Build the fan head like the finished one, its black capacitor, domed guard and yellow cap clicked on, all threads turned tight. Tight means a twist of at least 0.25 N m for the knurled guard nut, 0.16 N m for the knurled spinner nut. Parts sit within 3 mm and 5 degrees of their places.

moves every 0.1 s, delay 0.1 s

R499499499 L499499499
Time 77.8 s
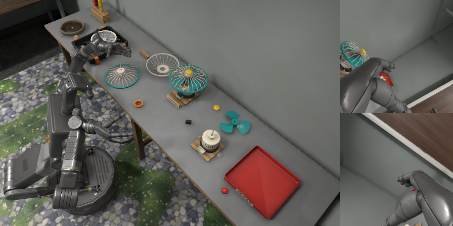C553 R453718399593488536536498407096t515488623i521606624m504606625r487607622l472604602e393755335 L428728525529483406405505469096t515512623i521394624m504394625r487393622l472396602e342793592

R498497499 L498497499
R497493499e492491499 L497492499e502497499
R496487499500500499500e486483498 L496486499500500499500e502493498
R495482498e484476497 L495481498e501488496
R496480498e484471498 L497480499e500484496
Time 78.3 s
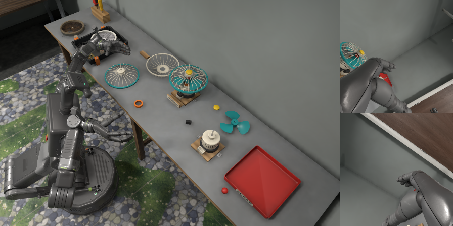C553 R452713399592487536536497407096t515488623i521606624m504606625r487607622l472604602e388749335 L426723525529482406405505469096t515512623i521394624m504394625r487393622l472396602e343790592

R497476499500500500500e483467499 L498476499501500499500e500480495
R498473500e483465500 L499473499e503479495
R499474500e485466500 L499474499500500500500e503479495
R500476499e486468500 L500476500e500479495
R499478499e487469500 L499477500e499480495
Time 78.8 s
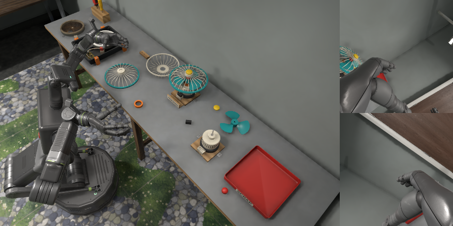C553 R451698398592487536536497407096t515488623i521606624m504606625r487607622l472604602e380731335 L426708525529483406405506470096t515512623i521394624m504394625r487393622l472396602e343779589

R499480500e489470500 L499480500e497481495
R499480500e490471500 L500480499e497481495
R500481500e491471500 L500480500e498481495
R500479500e490470501 L500479500e498480495
R500480500e491471501 L500480500e498481495
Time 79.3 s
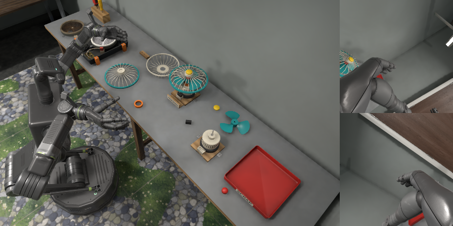C553 R451688399592487536536497407096t515488623i521606624m504606625r487607622l472604602e374715335 L426699525529483406405506470096t515512623i521394624m504394625r487393622l472396602e342769586

R500479500e491471501 L500479500e500481495
R500479499e492472501 L501480500e499481495
R501479499e493471502 L501479499e500480495
R501479500e493471502 L501478500e500480495
R501480500e494471502 L501480501e499481496
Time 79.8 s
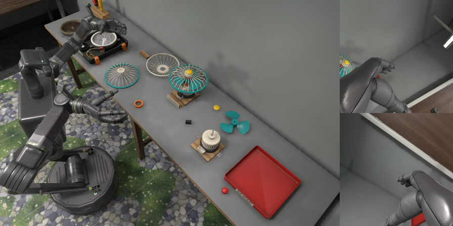C553 R451677398592487536536497407096t515488623i521606624m504606625r487607622l472604602e370699336 L426688525529483406405506470096t515512623i521394624m504394625r487393622l472396602e342758584

R501478501e493471502 L501479500e500481495
R501478501e494472503 L501479500e501480495
R501480500e495474502 L501480500500500501500e501482496
R501480500e495474502 L501480500e501482496
R501480500e495473502 L501479500e501482496
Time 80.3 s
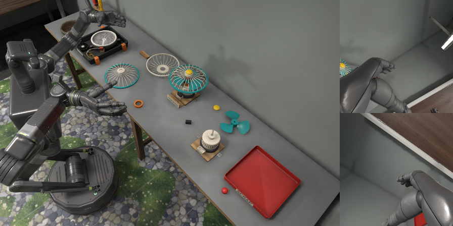C553 R452666399592487536536497407096t515488623i521606624m504606625r487607622l472604602e367684337 L426677525529483406405506470096t515512623i521394624m504394625r487393622l472396602e343748581

R501480500e495473502 L501480501e501482496
R502480500e496474502 L502481501e501483496
R502480501500500501500e496474503 L502481500e502483496
R501483501e497475502 L502483500e502485496
R501488500e498478501 L501487500e500488496
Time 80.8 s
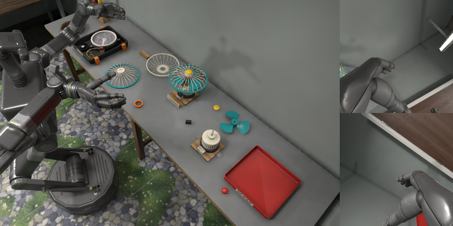C553 R452656399593488536536498407096t515488623i521606624m504606625r487607622l472604602e365670338 L427667525529483406405506470096t515512623i521394624m504394625r487393622l472396602e344739579

R501492500e498484501 L501491500e501493497
R501496500 L501496500500500501500e502499498
Le502502499
hold
R500498500
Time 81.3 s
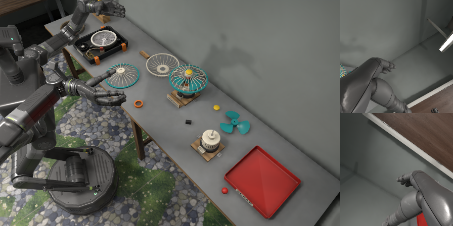C553 R453654399593488536536498407096t515488623i521606624m504606625r487607622l472604602e364666339 L427665525529483406405505470096t515512623i521394624m504394625r487393622l472396602e344738578

hold
hold
Li499500500m500505500r500501500
Li497500500m500529496r500518501l500505503
Li495500500m501554477r501547490l503533506
Li495500500m502554460r502563461l507560489
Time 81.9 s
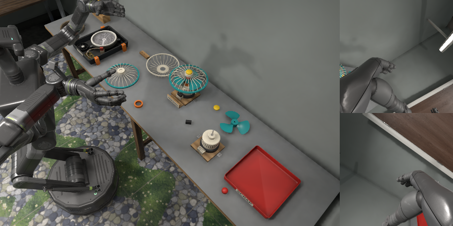C553 R453654399593488536536498407096t515488623i521606624m504606625r487607622l472604602e364666339 L427665525529483406405505470094t515512623i519394624m504411624r487403623l472398604e344737578

Lm502533455r502546449l507559460
Lm501511470r502520456l502532454
Lr501503479l501507468
Lm500501496l500499491
Lr500500497l501499496
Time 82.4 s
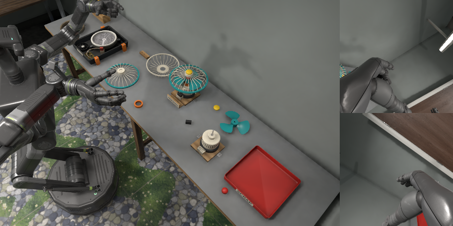C553 R453654399593488536536498407096t515488623i521606624m504606625r487607622l472604602e364666339 L427665525529483406405505470072t515512623i515395624m506456575r490460568l478461563e344737578

Ll501500498
hold
Ll500500499 B501499500
L500500500 B505493498
B511484496
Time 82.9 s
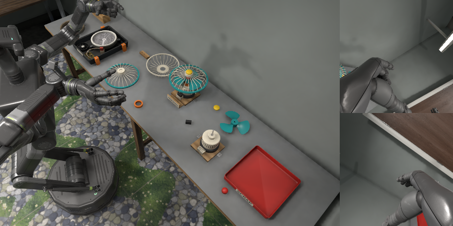C553 R453654399593488536536497407096t515488623i521606624m504606625r487607622l472604602e365666338 L428665525529483406405505470072t515512623i515395624m506457574r490460566l479461560e346737577

B518474493
B525465491
B530458489
B533452488
B535449487
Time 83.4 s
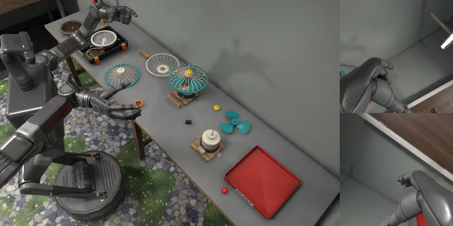C553 R474654376594488532532498405096t515488623i521606624m504606625r487607622l472604602e381666322 L454665504525483405404505474072t515512623i515395624m506457574r490460566l478461560e370737562

B537447487
B536449487
B534451487
B530457489
B526464491
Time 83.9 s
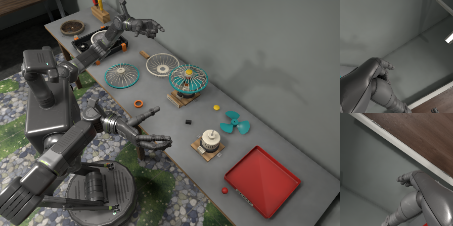C553 R496655352595488528528498404096t515488623i521606624m504606625r487607622l472604602e401666300 L481665480521483404403505478072t515512623i515395624m506457574r490460566l478461560e402737540

B521471493
B514480494
B507490497
B504495499
B508492498
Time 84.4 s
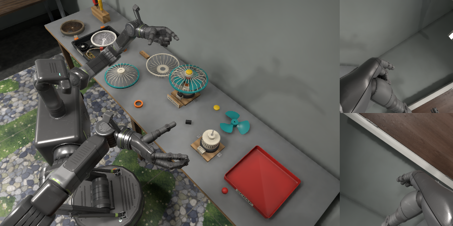C553 R502654343596488526526497403096t515488623i521606624m504606625r487607622l472604602e408666292 L490665471519483403402505480072t515512623i515395624m506457574r490460566l478461560e413738532

B516483495
B525473492
L511501492500500501500 B533465490
B538460489
B542456488
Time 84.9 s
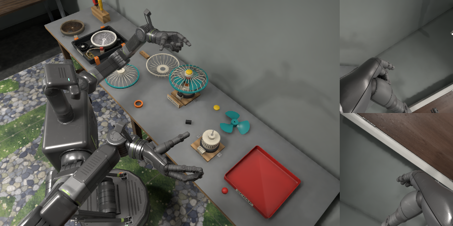C553 R519654327597488523523498403096t515488623i521606624m504606625r487607622l472604602e423666279 L511665455516483403402504483072t515512623i515395624m506457574r490460566l478461560e436737519

B543455487
B543454486
B542455487
B539458488
B534464489
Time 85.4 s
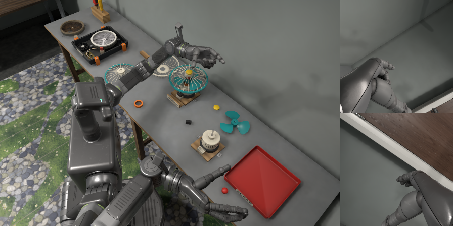C553 R543654302598488518518498402096t515488623i521606624m504606625r487607622l472604602e444666259 L541665431512483402401504487072t515512623i515395624m506457574r490460566l478461560e468738498

B528470491
L495498503 B521477494
B513486496
B505495498
hold
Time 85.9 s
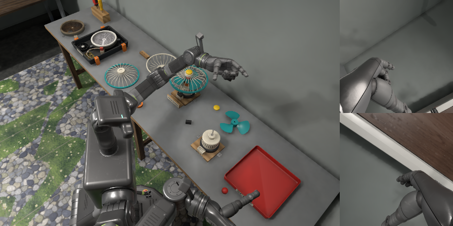C553 R553654289598488516516498401096t515488623i521606624m504606625r487607622l472604602e453666249 L554665418509483402401504490072t515512623i515395624m506457574r490460566l478461560e482738488

hold
hold
hold
hold
hold
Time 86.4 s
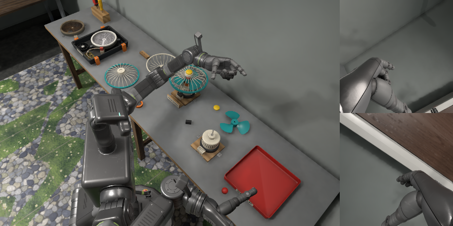C553 R552654290598488516516498401096t515488623i521606624m504606625r487607622l472604602e453666249 L553665419510483402401505490072t515512623i515395624m506457574r490460566l478461560e482737488

hold
hold
hold
hold
hold
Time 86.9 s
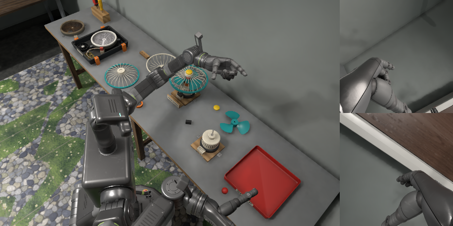C553 R552654290598488516516498401096t515488623i521606624m504606625r487607622l472604602e453666249 L553665419509483402401505490072t515512623i515395624m506457574r490460566l478461560e482737488

hold
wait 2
L497507505506500500500t500496501i500509502
L495515510512499500500t500491502i500515502
L494521513516499500500t500489501i500516501
L494523514518499500500t500487500i500512500
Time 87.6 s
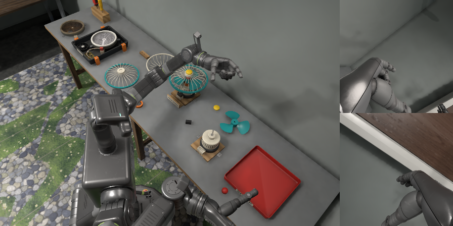C553 R552654290598488516516498401096t515488623i521606624m504606625r487607622l472604602e453666249 L551671423510497401401506489057t515504625i515409626m506457574r490460566l478461560e479737490

L494524513519499499500t500489500i500511500
L494525512520499499500t500489500i500505500
L494525511520499500500t500489500i500505500
L494525510520499500500t500496500i500503500
L495526510520499499500t500497500
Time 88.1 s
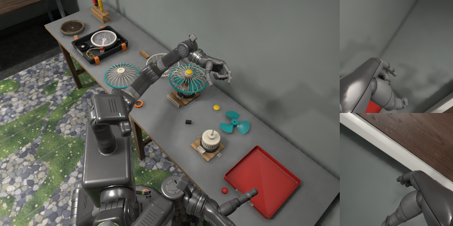C553 R552654291598488516516498401096t515488623i521606624m504606625r487607622l472604602e453666249 L548686429513532406401511491035t515488625i515419626m506457574r490460566l478461560e472734494

L495528511520498499500t500501500i500501500
L494529511519499500500t501488499i501513499m500500498r500500499l501500499
L493530511519499500500t500499500i500501500m500499500r500500501l501500500
L494531511519499499500t500493499i500506499r499500500
L494534512520499499500t499503500i499494500m500500501r500500501
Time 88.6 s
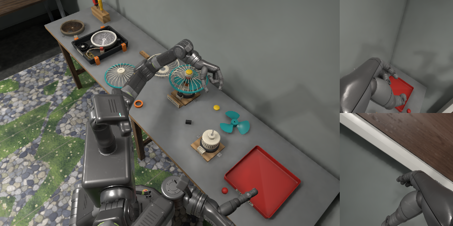C553 R552654291598488516516498401096t515488623i521606624m504606625r487607622l472604602e453666249 L545704436516563424402516493028t516484624i516425625m506456574r490460566l479461560e463733497

L493537512520500500500
L493540513520500500500
L492543514519500500500i500498500
L491546515519500500500
L491549516519500500500
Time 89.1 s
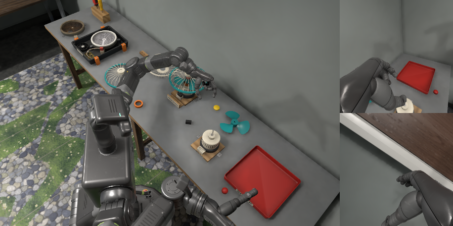C553 R552654291598488516516498401096t515488623i521606624m504606625r487607622l472604602e453666249 L541727445516586451402518499031t515485624i515421625m506456574r490460566l479461560e450732501

L492549517518501500500
L492550517516501500500
L491552517516501501500
L491550516516501501500
L492551516516501502500
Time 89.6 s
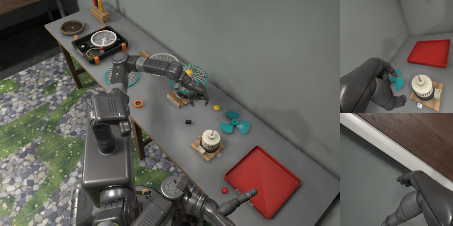C553 R552654291598488516516498401096t515488623i521606624m504606625r487607622l472604602e453666249 L535755455515597480402517506032t515485624i515421625m506457574r490460566l479461560e435723502

L492551516516501502500
L492551517517501502500
L492551516518501502500
L492549516519500502500
L493547515519500502500
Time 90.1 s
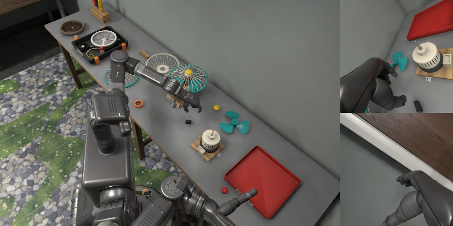C553 R552654291598488516516498401096t515488623i521606624m504606625r487607622l472604602e453666249 L530785467511598515401509512032t515485624i515421625m506457574r490460566l479461560e434724502

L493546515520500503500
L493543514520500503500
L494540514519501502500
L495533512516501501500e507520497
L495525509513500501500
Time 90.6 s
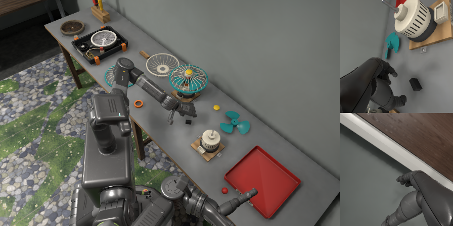C553 R552654291598488516516498401096t515488623i521606624m504606625r487607622l472604602e453666249 L526805474508590543401502515032t515485624i515421625m506457574r490460566l479461560e437736501

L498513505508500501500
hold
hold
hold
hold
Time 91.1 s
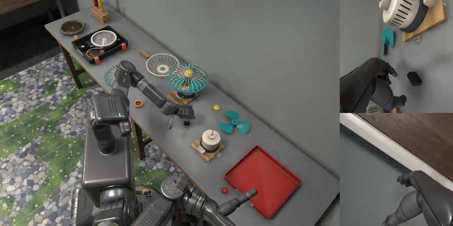C553 R552654291598488516516498401096t515488623i521606624m504606625r487607622l472604602e453666249 L525808476507587550401500515032t515485624i515421625m506457574r490460566l479461560e438739500

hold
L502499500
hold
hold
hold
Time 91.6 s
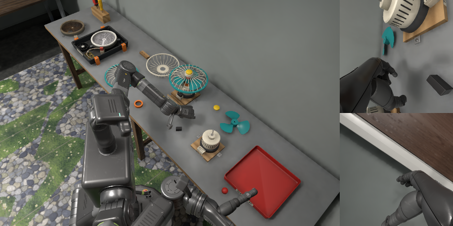C553 R552654291598488516516498401096t515488623i521606624m504606625r487607622l472604602e453666249 L526808476507587549401500515032t515485624i515421625m506457574r490460566l479461560e438739500

hold
L483500484500495500500
L465500469500490500500
L458500463500488500500
L461500466500488500500
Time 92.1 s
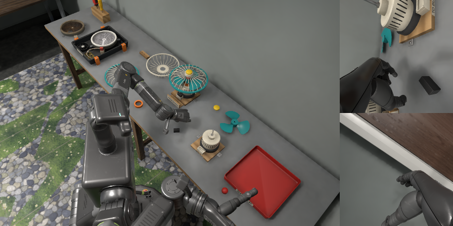C553 R552654290598488516516498401096t515488623i521606624m504606625r487607622l472604602e453666249 L511808464501587550400500502032t515485624i515421625m506457574r490460566l479461560e438742499

L476500479500492500500
L492500493
hold
hold
hold
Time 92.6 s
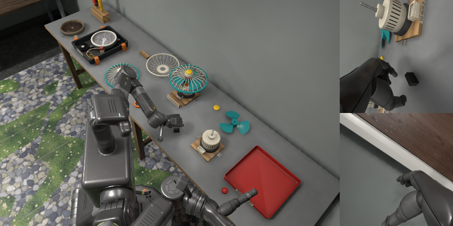C553 R552654291598488516516498401096t515488623i521606624m504606625r487607622l472604602e453666249 L507809461499587550400500497032t515485624i515421625m506457574r490460566l479461560e438747498

hold
L506510495
L511519491
L509520493500501501500
L504515498
L501508500
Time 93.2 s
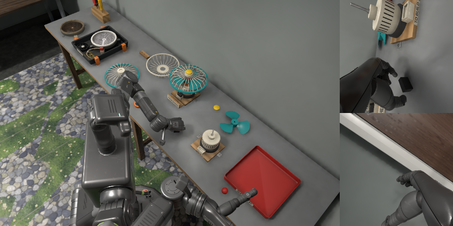C553 R552654290598488516516498401096t515488623i521606624m504606625r487607622l472604602e453666249 L510815458498587550400500497032t515485624i515421625m506457574r490460566l479461560e440754495

hold
hold
Lt500497500i500503500
Lt500494500i500505500
hold
Lt500496500i500505500
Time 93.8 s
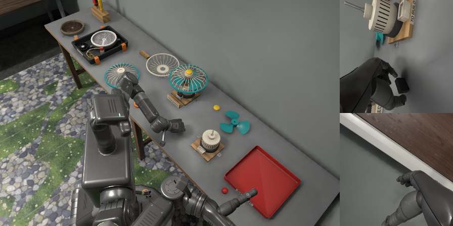C553 R552654290598488516516498401096t515488623i521606624m504606625r487607622l472604602e453666249 L510817458499587550400500498027t515482624i515424625m506457574r490460566l479461560e440755495

Lt500496500i500505500
hold
Lt500496500i500504500
Lt500496500i500505500
Lt500494499i500507499r500500499
Lt502478494i503522494m500500497r500500497l500500498
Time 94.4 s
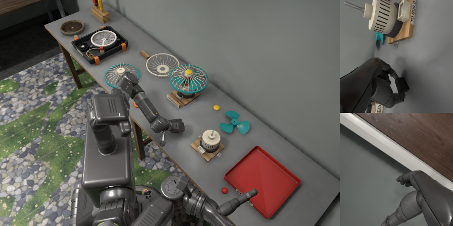C553 R552654290598488516516498401096t515488623i521606624m504606625r487607622l472604602e453666249 L510817458499587550400500498019t515477625i515429626m506457574r490460566l479461560e440755495

Lt504464486i506535485l500500497
Lt504460483i506538482m500500497r500500497l501500497
Lt504459482i507540481m500500497r500500497l501500497
Lm500500497r500500497
Lm500500497r500500497l500500498
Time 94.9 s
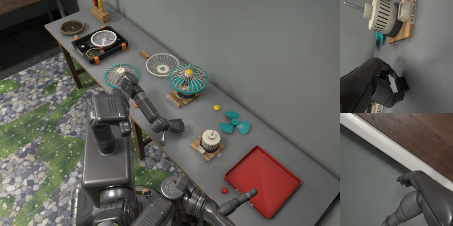C553 R552654290598488516516498401096t515488623i521606624m504606625r487607622l472604602e453666249 L510817458499587550400500498016t515475624i515431625m506457569r490460562l479461556e440755495

Lm500500497r500500497l500500498
hold
L501498500m500500497r500499497l500499498
L503488497500502500500
L506477493499505500500m500500497l500499498
L511473486498510500500
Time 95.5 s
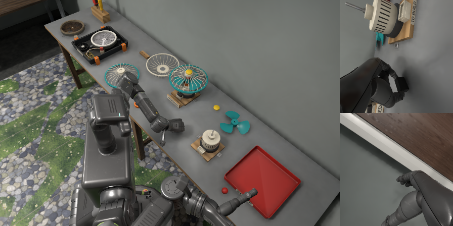C553 R552654290598488516516498401096t515488623i521606624m504606625r487607622l472604602e453666249 L511812457500587549400500501016t515475624i515431625m506457565r490459557l479460552e440753496

L515474480498515501500m500499498r499499499l500499499
L518477477498517501500
L519479475497517500500e513497500
L520480475498517500500m500499500r500498499l500499499
L520482474499517500500
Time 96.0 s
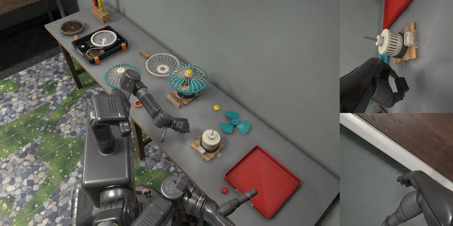C553 R552654290598488516516498401096t515488623i521606624m504606625r487607622l472604602e453666249 L519801446512589545404500527016t515475624i515431625m506456563r490458557l478459551e447751496

L521485472499518500500
L521488473500517499500
L522492472500517499500
L522497471501518499500
L521504471501518499500
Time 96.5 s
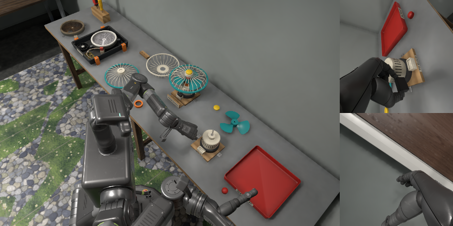C553 R552654290598488516516498401096t515488623i521606624m504606625r487607622l472604602e453666249 L531795431526589538418500557017t515475624i515431625m506455563r490457556l478458551e458757492

L519511474501517498500
L515516481502514498500
L510515488502511498500
L505510493
L501504498500502500500
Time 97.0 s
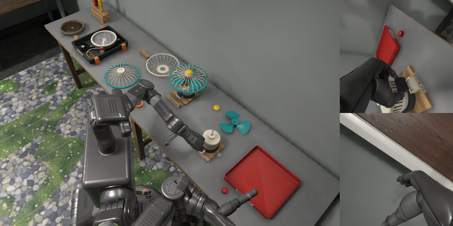C553 R552654290598488516516498401096t515488623i521606624m504606625r487607622l472604602e453666249 L539801420538586533435500576017t515475624i515431625m506455563r490457556l478458551e463762487

L500500500
hold
L502501502
L508508506500499500500
L513515510500498500500
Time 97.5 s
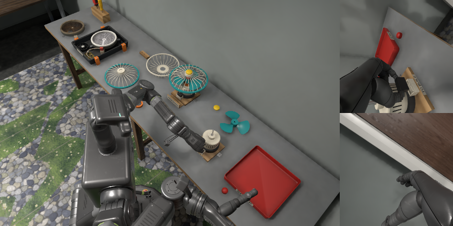C553 R552654290598488516516498401096t515488623i521606624m504606625r487607622l472604602e453666249 L540803420538586533435500576017t515475624i515431625m506455563r490457556l478458551e463762487

L511515508
L506510504t506461483
L502504502
L502501501
L502500502
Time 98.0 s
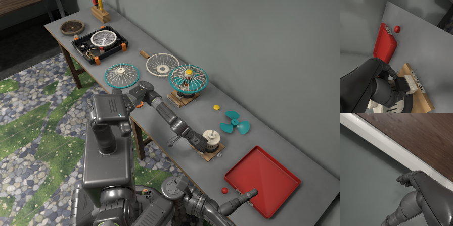C553 R552654290598488516516498401096t515488623i521606624m504606625r487607622l472604602e453666249 L544807423538586533434500575017t515475624i515431625m506455563r490457556l478458551e462763487

L502500502
L501502501
L500504500
L499505499
L499506499
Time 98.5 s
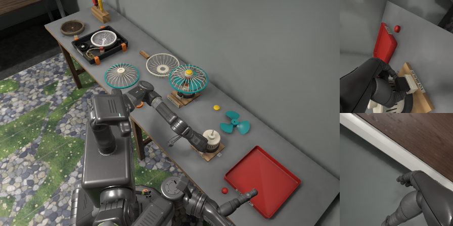C553 R552654290598488516516498401096t515488623i521606624m504606625r487607622l472604602e453666249 L544808423538586533434500575017t516475624i515431625m506455563r490457556l478458551e462763487

hold
hold
hold
L500506500t506458480i508542479
L499509501
L499511501
